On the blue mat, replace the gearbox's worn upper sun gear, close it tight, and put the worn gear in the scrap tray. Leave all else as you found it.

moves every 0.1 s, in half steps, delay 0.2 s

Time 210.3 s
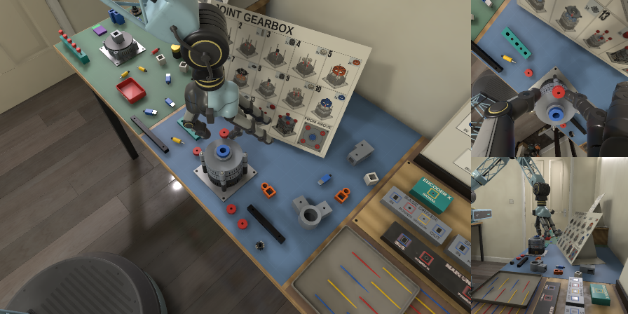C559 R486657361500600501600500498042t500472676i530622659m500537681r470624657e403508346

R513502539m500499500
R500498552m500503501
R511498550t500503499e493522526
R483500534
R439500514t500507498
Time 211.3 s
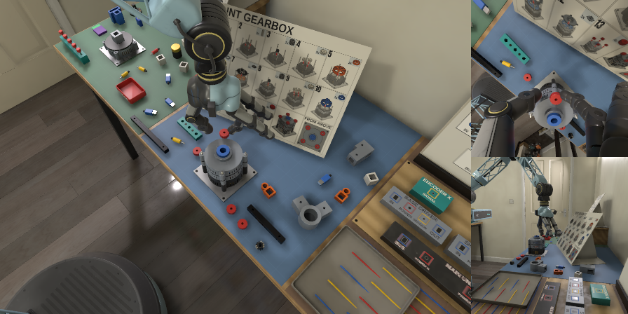C559 R487657365501600500600499497034t500473675i530622659m500531679r470624657e403510348

R561502482m500488497
R554504515m500495499
R513500539m500500501
R503496552m500502501
R515500552
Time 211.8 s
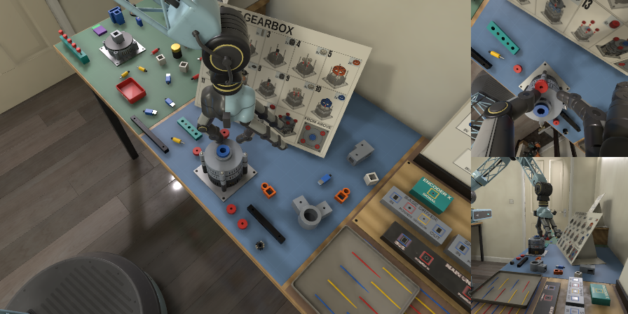C559 R494657359499600500600501496030t500470676i530622659m500524677r470624657e408512346

R483502534t500505499e477502518
R439500511t500507499
R446498485t500504499
R487498461t500501500
R498502447
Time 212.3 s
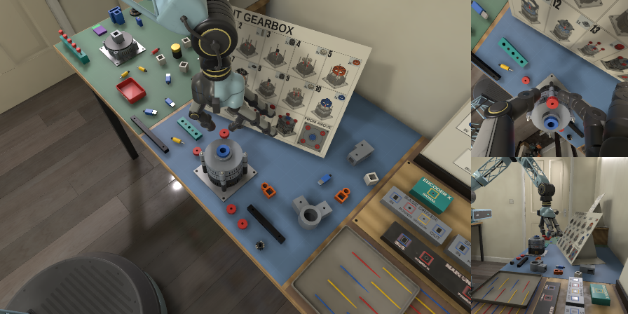C559 R487657367500600500600500496030t500472676i530622659m500526678r470624657e404512350

R487500446t500499500m500494498
R518498468m500492498
R559502474m500484496
R553502505
R513500539m500499500
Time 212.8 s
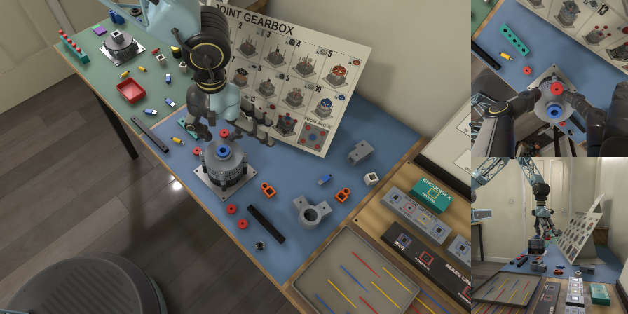C559 R487657359501600501600499498037t500472676i530622659m500532679r470624657e404508346

R502498553m500502501
R513500551
R483502534t500505499e477504518
R440500512t500507498m500501500
R447498486t500504499
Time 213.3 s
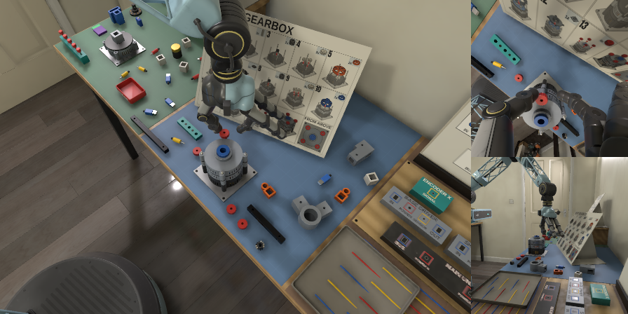C559 R495657367500600500600500496034t500468677i530622659m500525678r470624657e408514349

R487498461t500501500
R497502448
R480500449m500494499
R476498471m500492498
Rm500484496
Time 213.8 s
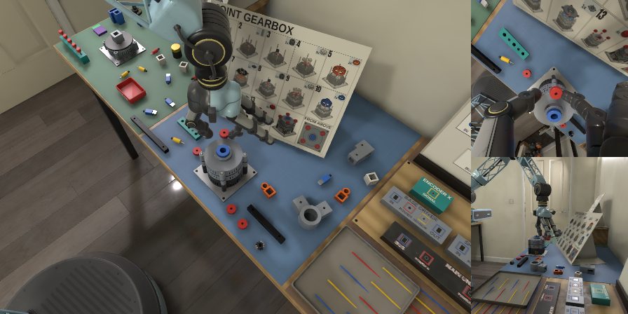C559 R487657361500600501600500497039t500473676i530622659m500535680r470624657e403509347

Rm500478495
R495502478m500474494
Rm500472493
Rm500469492
Rm500467491
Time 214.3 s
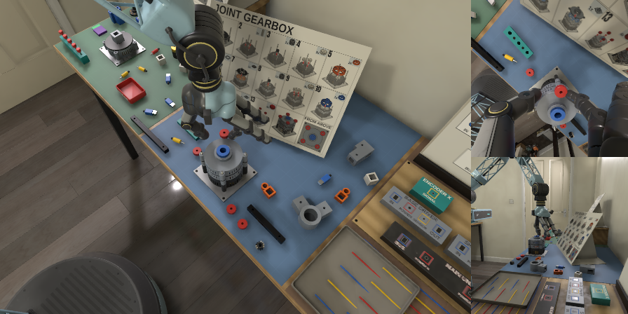C559 R485657361501600502600499500045t500472676i530622659m500541681r470624657e403507345

Rm500465489
R491502477m500463488
Rm500461487
Rm500459485
Rm500457484
Rm500455483
R503502476m500454481
R541502472m500452480
R560500495m500464482
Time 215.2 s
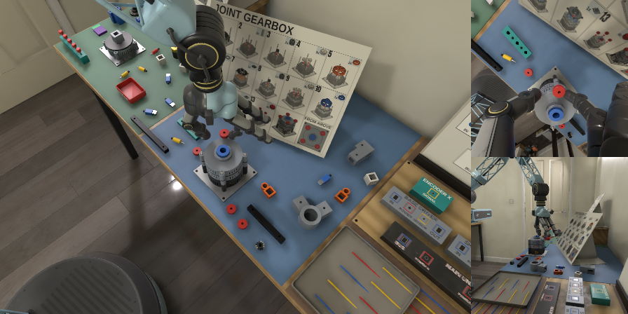C559 R486657361502600502600498500042t500472676i530622659m500538681r470624657e403507344

R538502526m500507504
R506500546m500527514
R508498555m500530515
R508504548m500529512e491520525
R468510532t500505499m500529511
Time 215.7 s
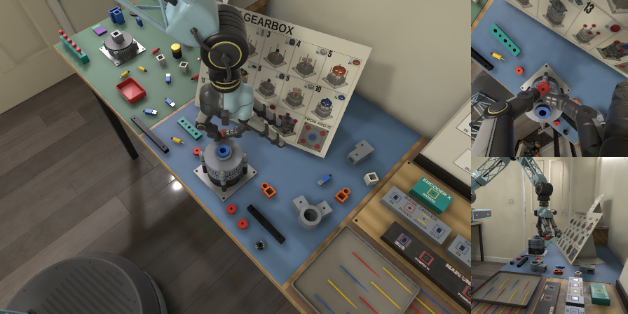C559 R493657361499600500600501497008t500469677i530622659m500500667r470624657e408512347

R439502504t500505498m500509502
R459494474t500502499m500499499
R496498455
R494504449t500499501m500494499
R493500455m500492499
